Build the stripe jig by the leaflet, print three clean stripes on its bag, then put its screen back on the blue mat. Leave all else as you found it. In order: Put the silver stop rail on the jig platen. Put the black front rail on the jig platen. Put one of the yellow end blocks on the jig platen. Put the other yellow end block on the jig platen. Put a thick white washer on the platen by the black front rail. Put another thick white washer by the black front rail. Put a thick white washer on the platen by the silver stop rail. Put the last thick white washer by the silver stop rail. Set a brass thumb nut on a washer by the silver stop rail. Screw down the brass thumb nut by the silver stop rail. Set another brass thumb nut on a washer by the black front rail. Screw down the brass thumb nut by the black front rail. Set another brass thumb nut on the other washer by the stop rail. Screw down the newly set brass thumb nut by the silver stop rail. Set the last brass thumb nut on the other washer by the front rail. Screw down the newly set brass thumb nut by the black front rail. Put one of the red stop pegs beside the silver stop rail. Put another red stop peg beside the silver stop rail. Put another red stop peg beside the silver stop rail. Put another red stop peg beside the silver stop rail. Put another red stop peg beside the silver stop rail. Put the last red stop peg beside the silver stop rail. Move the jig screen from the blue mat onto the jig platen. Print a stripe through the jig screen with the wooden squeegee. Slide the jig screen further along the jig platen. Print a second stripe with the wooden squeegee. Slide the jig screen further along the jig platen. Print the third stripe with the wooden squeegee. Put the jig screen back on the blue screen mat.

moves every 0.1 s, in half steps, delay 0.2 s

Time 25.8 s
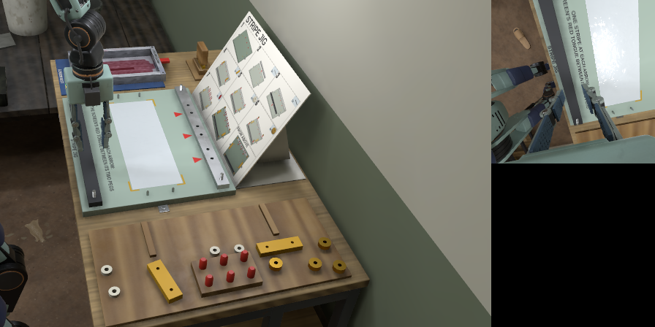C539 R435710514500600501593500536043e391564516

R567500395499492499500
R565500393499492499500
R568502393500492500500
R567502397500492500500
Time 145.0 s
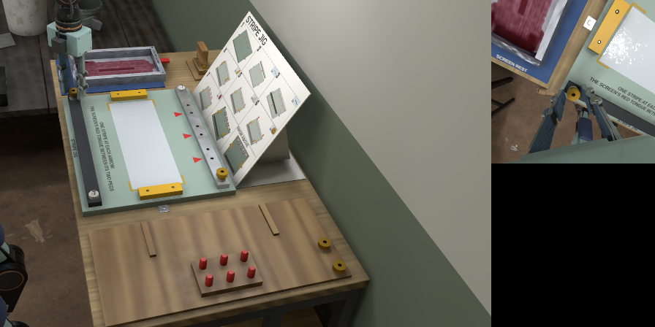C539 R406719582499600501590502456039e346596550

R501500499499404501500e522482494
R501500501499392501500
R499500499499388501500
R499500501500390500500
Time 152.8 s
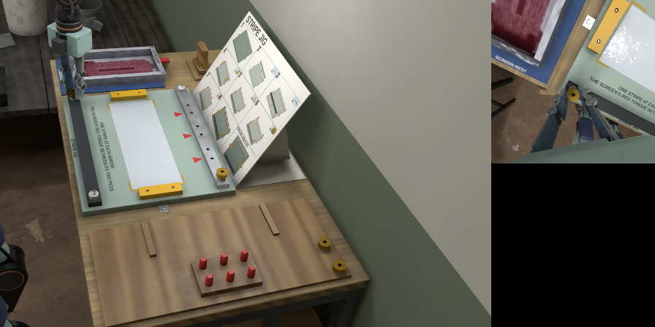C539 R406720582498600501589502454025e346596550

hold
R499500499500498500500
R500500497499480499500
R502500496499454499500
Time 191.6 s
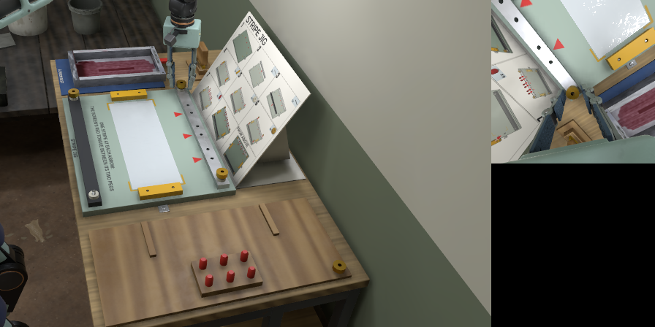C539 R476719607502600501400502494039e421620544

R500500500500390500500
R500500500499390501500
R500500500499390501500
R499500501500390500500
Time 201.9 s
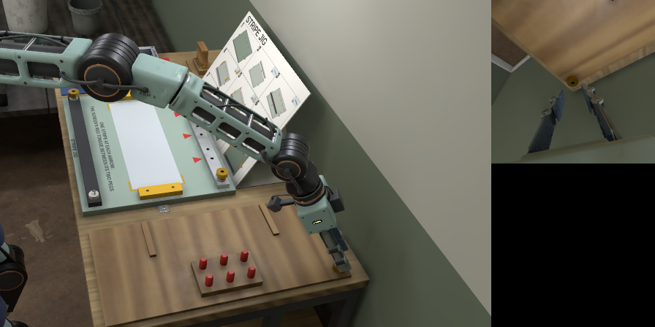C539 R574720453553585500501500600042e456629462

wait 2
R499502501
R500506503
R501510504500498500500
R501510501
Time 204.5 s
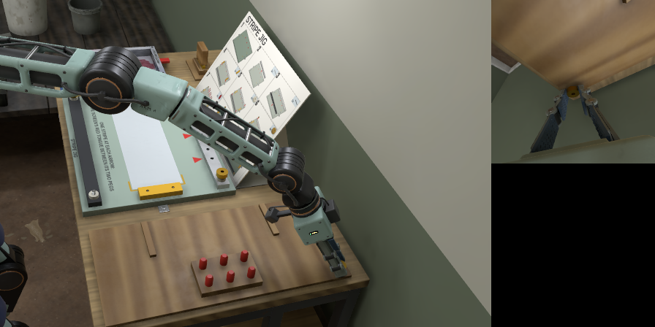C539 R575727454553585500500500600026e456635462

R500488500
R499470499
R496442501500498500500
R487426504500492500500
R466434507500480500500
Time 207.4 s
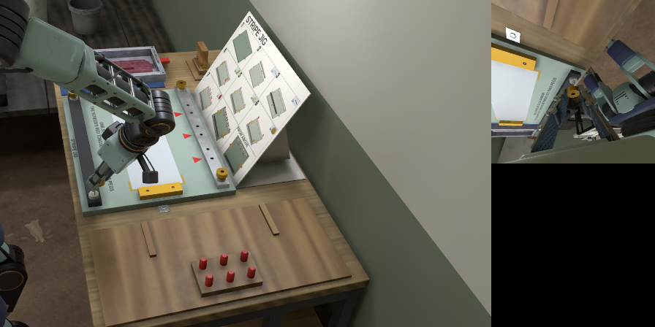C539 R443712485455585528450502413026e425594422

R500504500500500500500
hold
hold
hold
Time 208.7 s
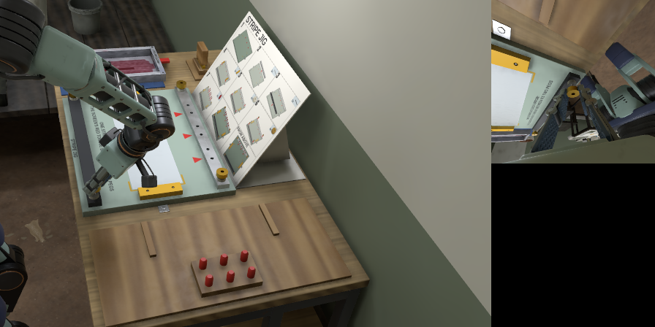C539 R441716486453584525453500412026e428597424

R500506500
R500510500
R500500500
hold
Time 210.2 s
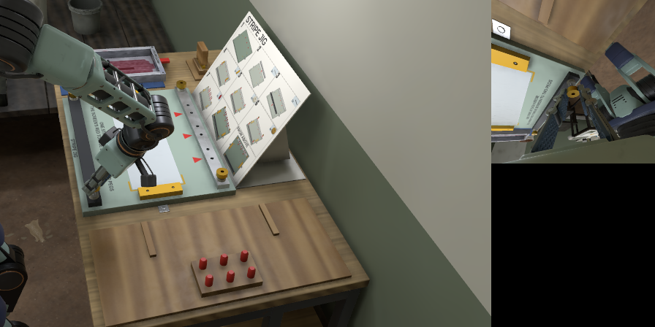C539 R441716486453585525453500412026e428596424

R500504500
R501504499
R500506500
R500506500
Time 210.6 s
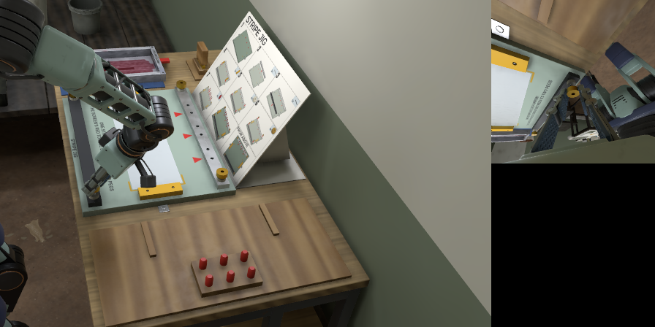C539 R441716486453584525453500412026e428596424

R500506500
R500508500
R500510500
R500500500
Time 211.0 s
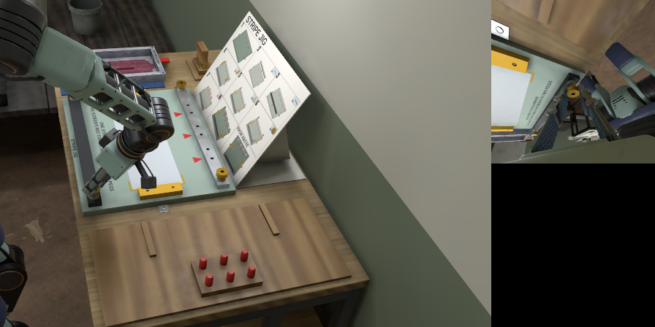C539 R441717486452584525453500412026e429597424

hold
hold
hold
hold
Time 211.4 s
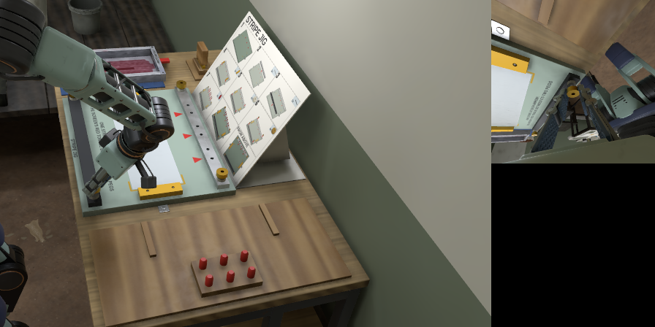C539 R441717486453584525453500412026e428597424

hold
R500498500
R500494500
R500492500
R500494500501500499500
hold
R501502501
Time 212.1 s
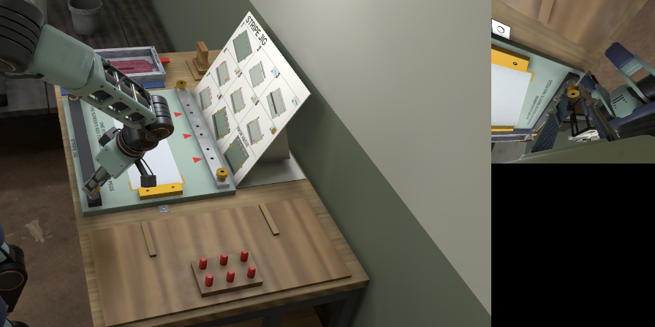C539 R441716486453585525453500412026e428596424

R500506503
R500506500
R500506500
hold
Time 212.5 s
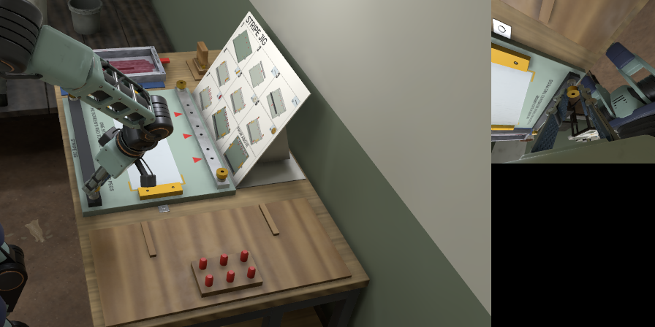C539 R441716486453585525453501412026e428596424

R500504500
R500506500
R500506500
R500504500
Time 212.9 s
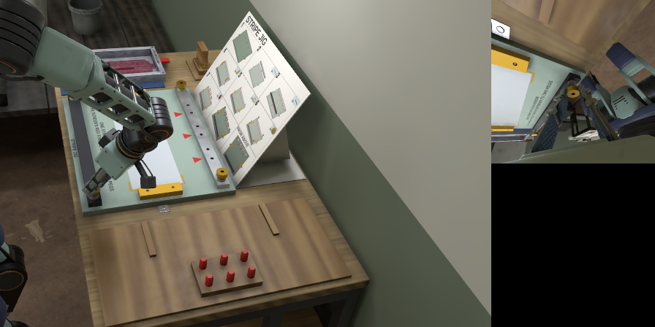C539 R441717486453585525453501412026e428597424

R500504500
hold
hold
R501500499500500500513
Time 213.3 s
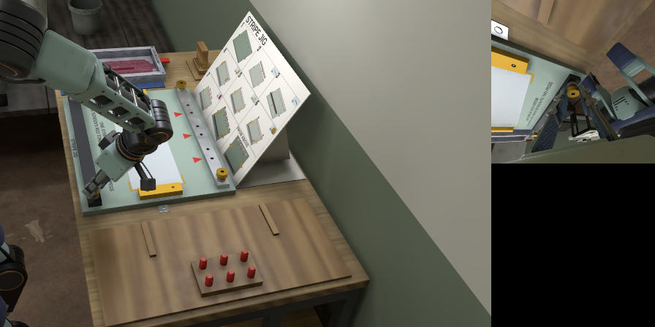C539 R441718486453585526453501412026e429598424

hold
hold
hold
R499500501497496497500
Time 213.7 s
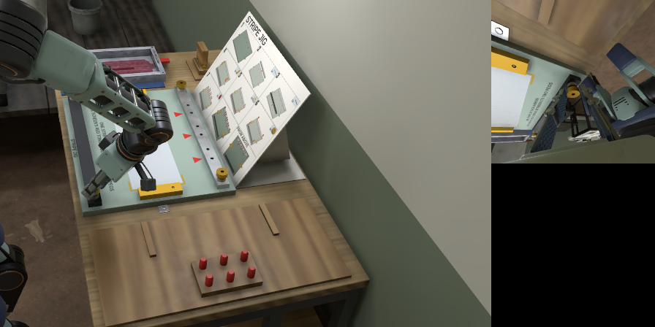C539 R441718486453585526453501412037e429598423

R499500501495482488500
R498500504491466478500
R497500505489450464500
R497500505490438456500
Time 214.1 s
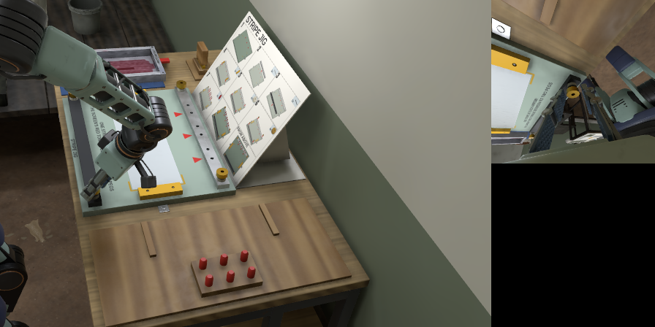C539 R441718486455587522458501409039e429596425

R493500504494434452500
R491502502500438455500
R490502501503450465500
R493500501504464475500
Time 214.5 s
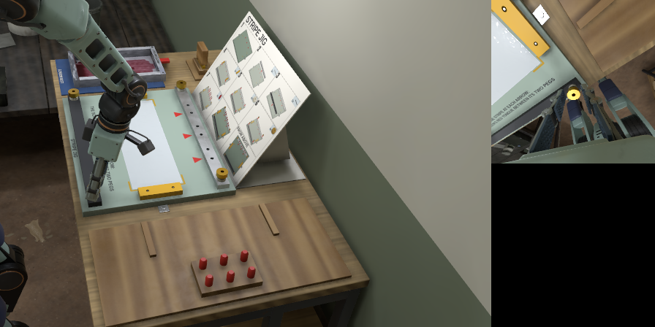C539 R440719487480598500500501400039e426582439

R499500501502482487500
R500500500500496497461
hold
hold
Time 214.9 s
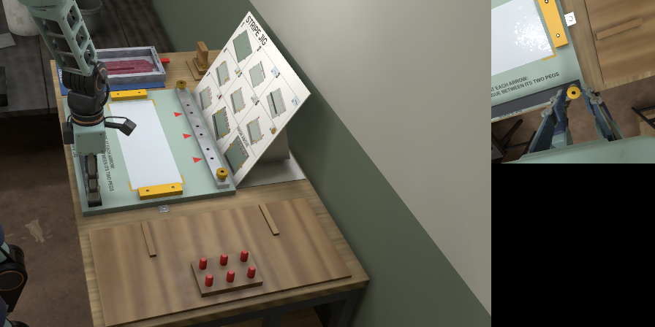C539 R439719487500600499528500404039e421573447

hold
hold
hold
hold
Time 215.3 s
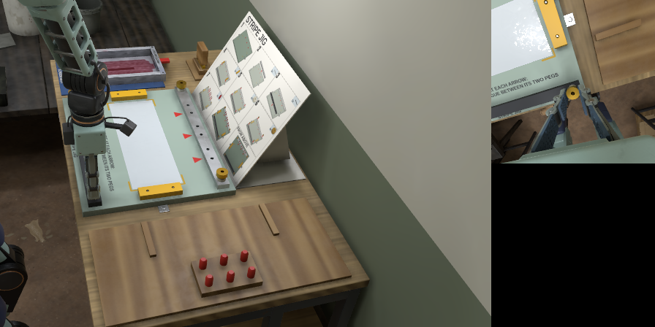C539 R439719486500600499528499404026e421573447

hold
R498500504501526501500
R498500504501556501500e499494511
R497500503500582500500
R497500503501604501500
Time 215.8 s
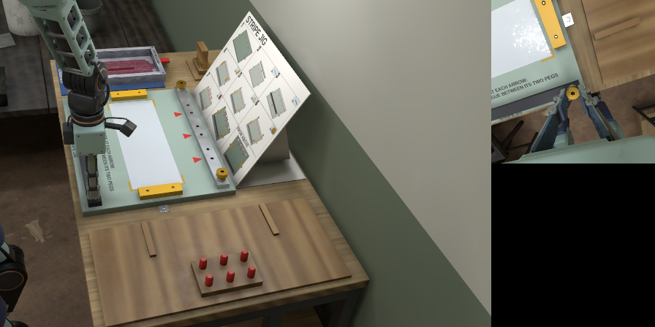C539 R439719486499600499520499402025e421572448

R497500503501614501500
R496500501501614501500e495486534
R497500500501618501500
R497500500501616501500
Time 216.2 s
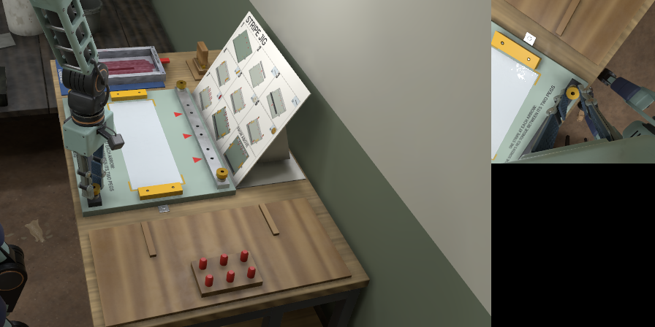C539 R439719487500600500452499412025e420569455

R496500498500616500500
R496500498500616500500
R493502498501618501500
R493502498500618503500
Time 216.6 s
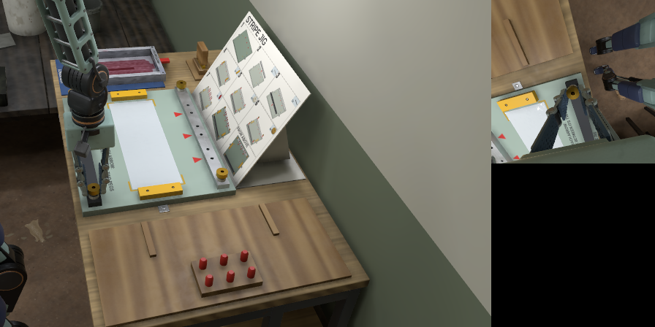C539 R439719487500600500402500480025e419567464

R493502498500616503500
R492502497500616503500
R492502497500614503500
R490502498500616503500
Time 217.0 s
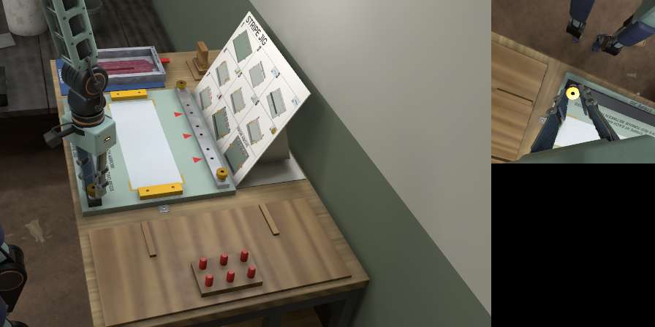C539 R440719487501600501422500562025e418565473

R490502498500616503500
R490502498501618501500
R490502498501618501500
R490502498501618501500
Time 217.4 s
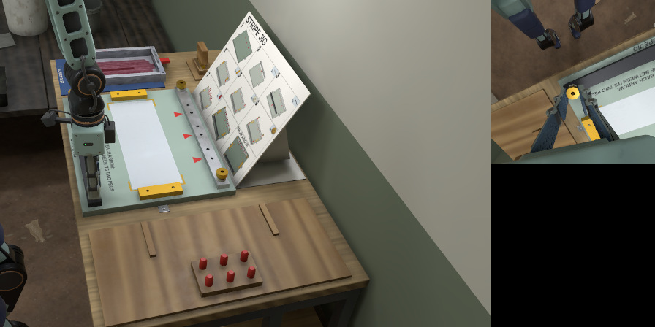C539 R440719487501600500495500600025e417565480

R490502498501616501500
R492502500501616501500
R492502500501618501500e498502513
R492502500503616500500
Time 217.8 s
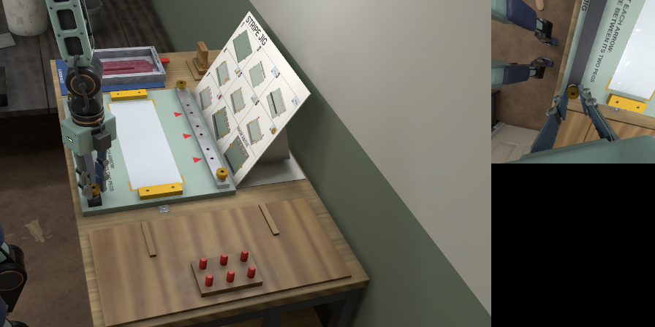C539 R440719487501600499573500569025e416565486

R492502500501616499500
R493502498500618500500
R493502498500616500500
R493502498500616500500
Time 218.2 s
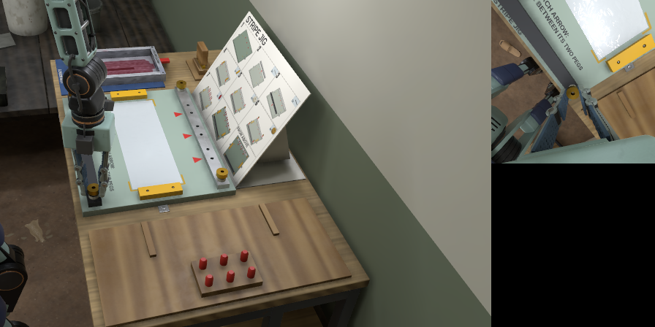C539 R439719487500600499599499489025e415565490

R493502498500618500500
R495502497500614500500
R495502497499594501500
R496502496499574501500
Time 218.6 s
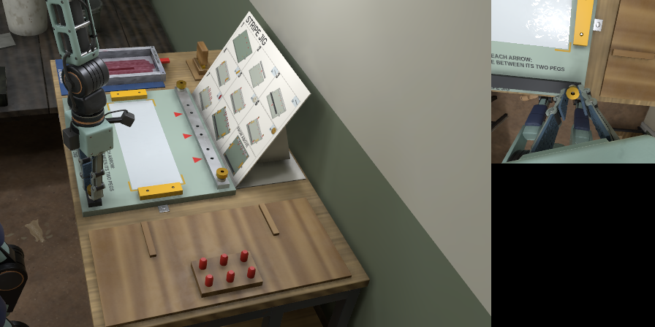C539 R439719487500600500556500417025e414566497

R496502496499542501500
hold
hold
R500500500500500500500
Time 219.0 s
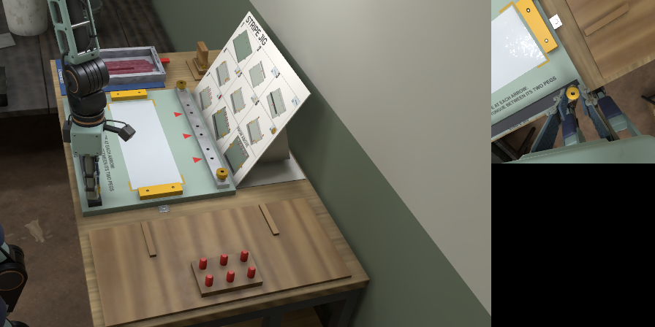C539 R439719488500600500506500400025e413567502

hold
hold
hold
R499500499500500500513
hold
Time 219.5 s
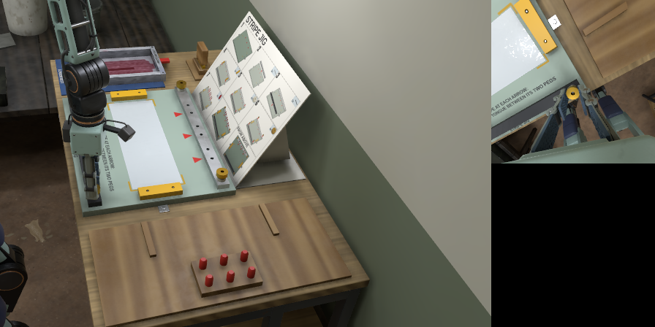C539 R439719488500600500506500400025e413567502

hold
hold
R501500501500498500500
R499500499499480501500
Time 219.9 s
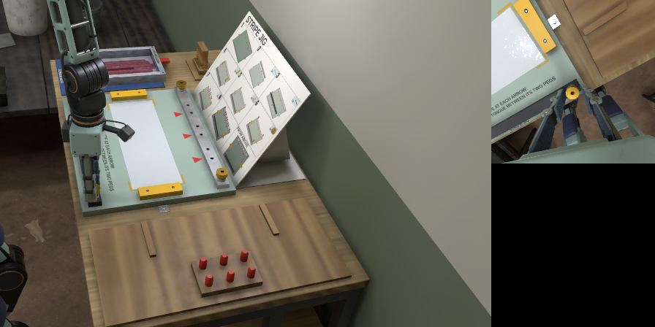C539 R439719487500600500506500400039e413567502

R496502496499456501500
R497502497500428500500
R499500499500404500500
R500498500500392500500
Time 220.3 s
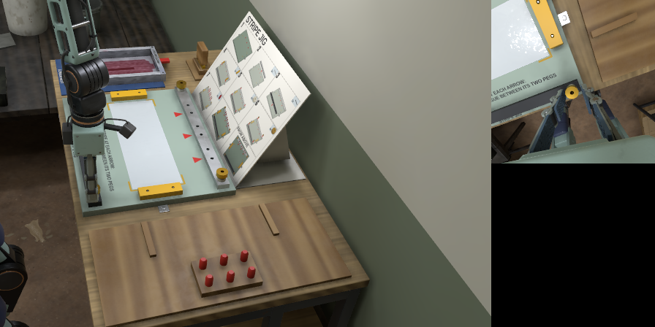C539 R439720487499600499522500402039e413567501

R501500501501390501500
R501500501501390501500
R501500501501390501500
R500500500500392500500
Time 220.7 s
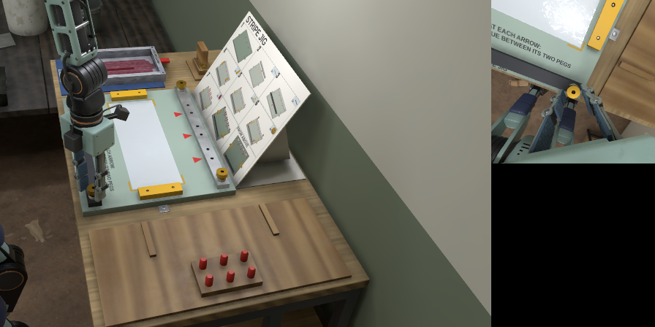C539 R439720487500600499589500454039e414566494

R500500500500392500500
R500500503501390501500
R501500501501392501500
R500500500500392500500
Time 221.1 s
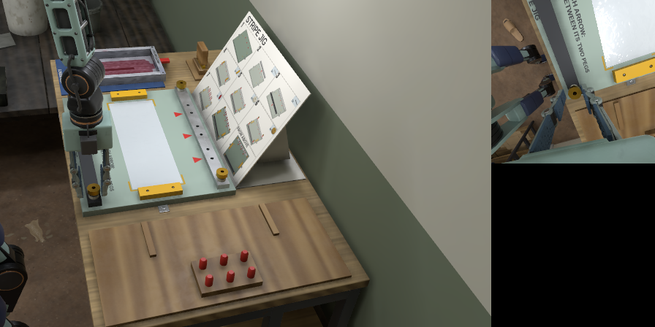C539 R438720487500600499593500536039e416565488

R500500500500390500500
R499500501500394500500
R500500500500394500500
R500500500501392501500
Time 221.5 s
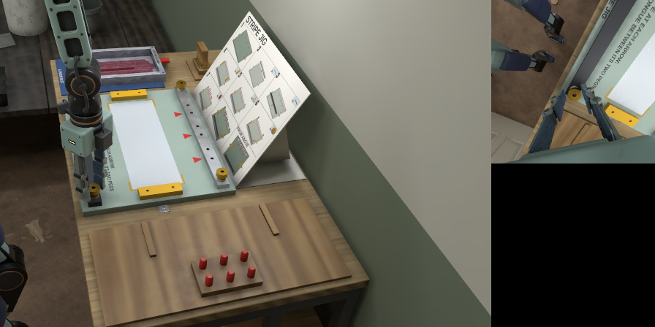C539 R439720487501600500537500593039e416565483

R501500501501392501500
R500500500500392500500
R499500501500394500500
R499500501500392500500
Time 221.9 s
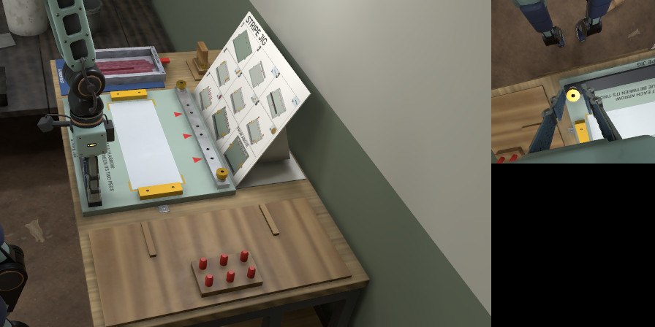C539 R439720487500600500456500590039e418565477

R500500500500390500500e506506459
R500500500500390500500
R500500500501390499500
R501500501501392499500
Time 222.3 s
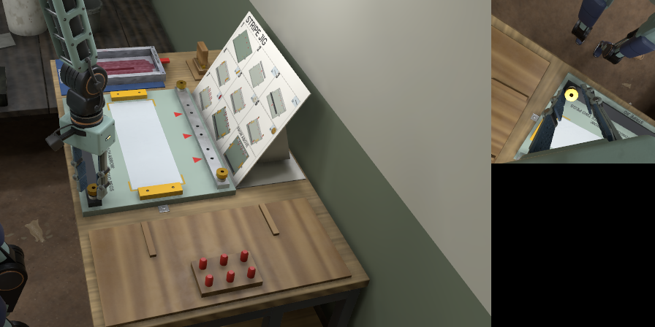C539 R438719487500600500404500529039e418566470

R500500500500390500500
R500500500500390500500
R500500500500392500500
R501500501500390500500
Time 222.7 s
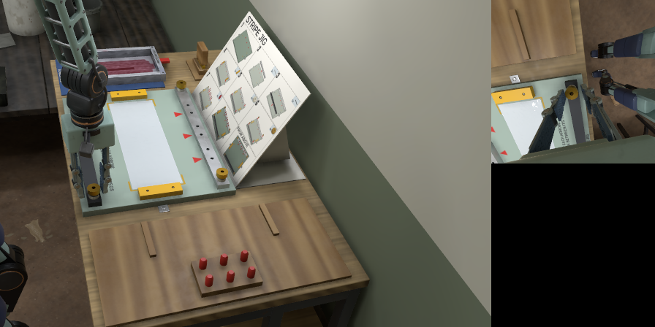C539 R438719487499600500414500449039e420568461

R500500500500392500500
R500500500501408499500
R500500500501430499500
R500500500500460500500
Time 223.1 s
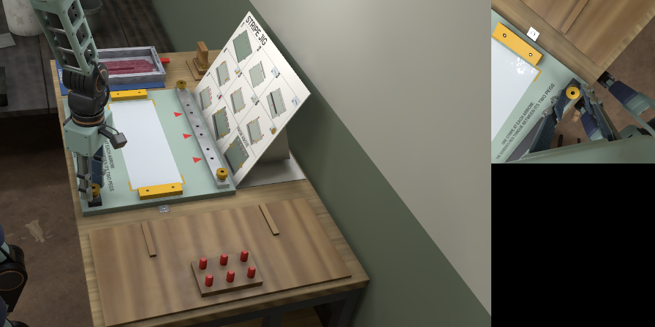C539 R439719487499600500478499402039e421571453

R500500500500484500461
hold
hold
hold
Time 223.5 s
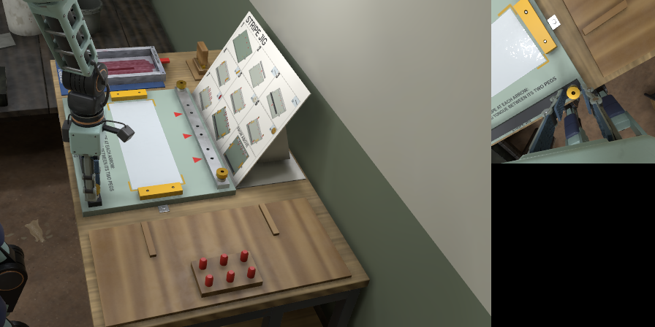C539 R439719487499600500504500400039e421572450

hold
hold
hold
hold
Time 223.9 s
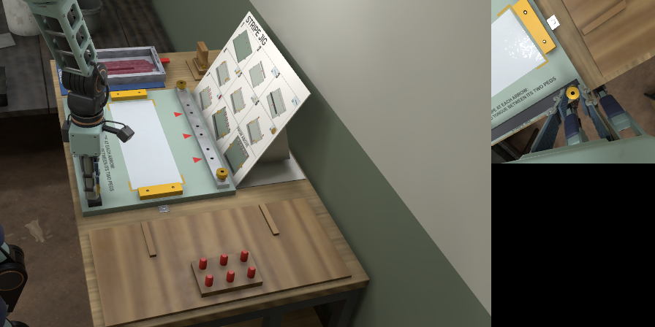C539 R439719486500600500504500400026e421572450

R500500503500528500500
R500500503500558500500
R499500501500586500500e499490523
R499500501501606501500
R499500501501618501500
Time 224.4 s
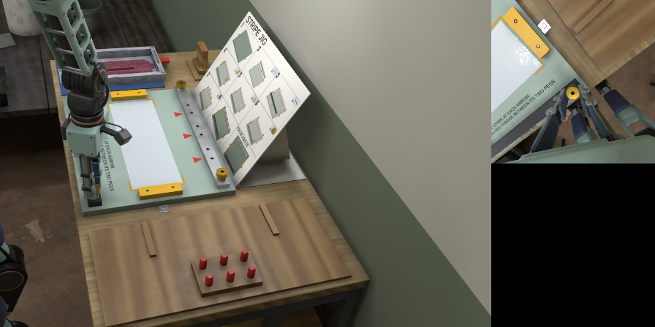C539 R439719487500600500483500402025e421571452

R497500500500620503500
R496500498500620503500
R496502498499620501500
R495502497499618501500
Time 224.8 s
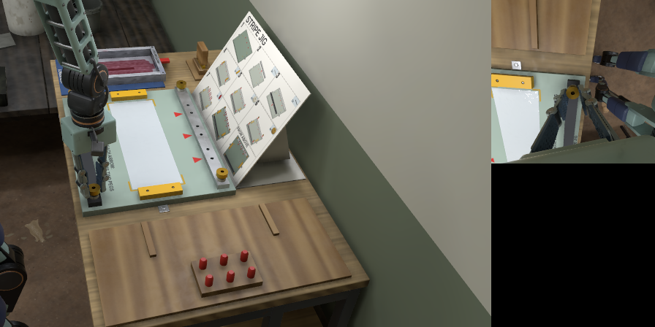C539 R439719487500600501415500447025e420568460

R495502497500616503500
R493502495500618503500
R492502497500618503500
R490502495500616503500
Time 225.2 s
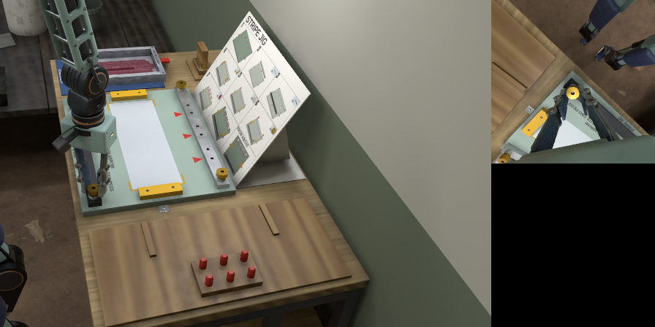C539 R440719487501600501406500533025e419566469

R490502495500618503500
R489502497500618503500
R489502497501618501500
R489502497501618501500
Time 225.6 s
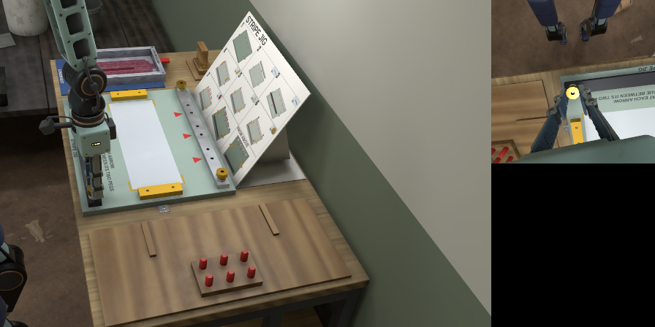C539 R440719487502600500466500594025e418565477

R489502499501618501500
R489502499501620501500
R489502499501618501500
R490502501503618500500
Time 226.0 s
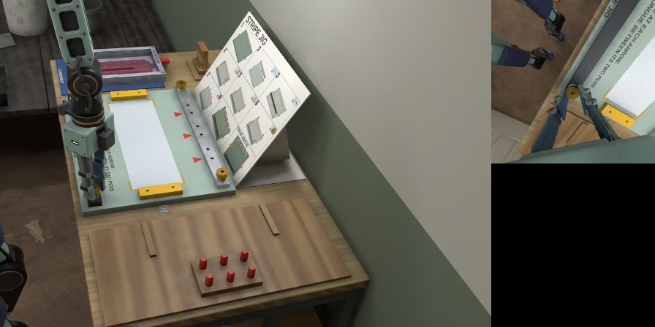C539 R440720487502600499552500586025e417565484

R490502501503616500500
R492502500503620500500
R492502500500618500500
R493502501500616500500e493504525
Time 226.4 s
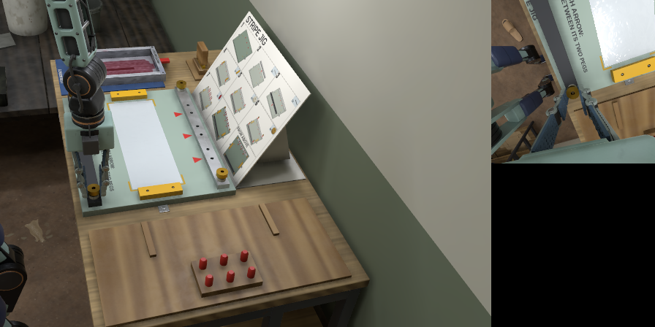C539 R439720487501600499599499514025e416565489

R494502500500618500500
R494502500500618500500
R496502498500616500500
R495502497500596500500
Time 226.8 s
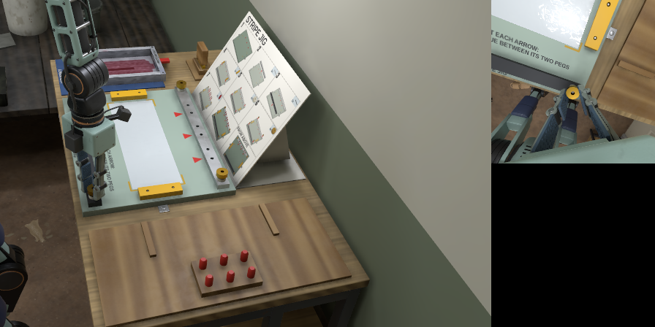C539 R439720487500600500574500433025e414566495

R496502496500570500500
R496502496499542501500
hold
hold
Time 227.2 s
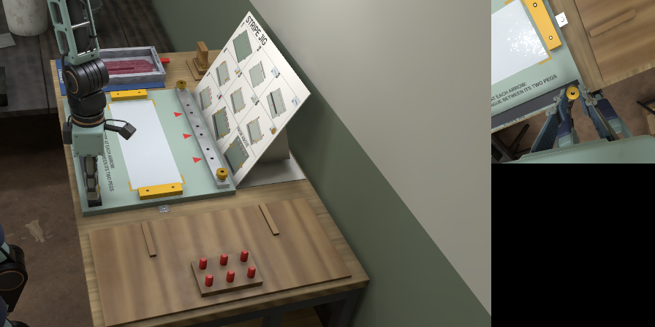C539 R439720487500600500511500401025e413567502

hold
R500500500500500500500
hold
hold
hold
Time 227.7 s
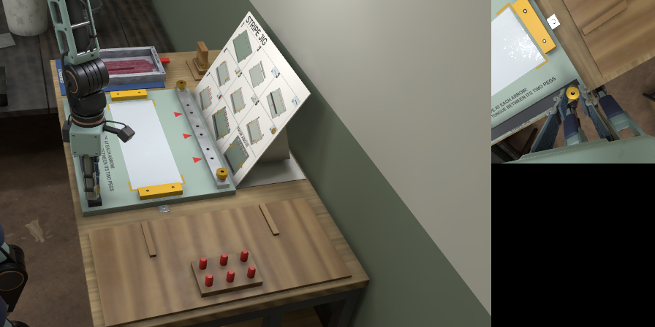C539 R439720488500600500504500400025e413568503

R500500500500500500513
hold
hold
hold
R499500499500488500500
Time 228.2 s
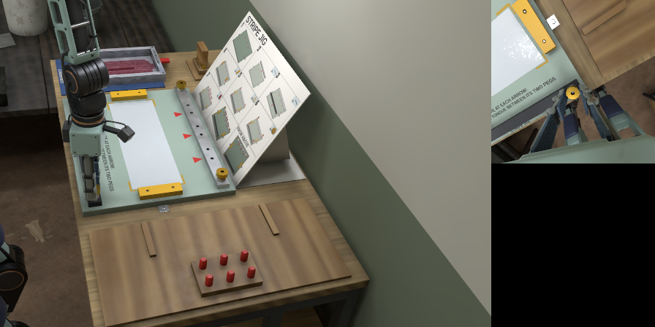C539 R439720488500600500504500400036e413568503

R499500496499466501500
R497500494499440501500
R499502499500412500500
R500502500501398501500
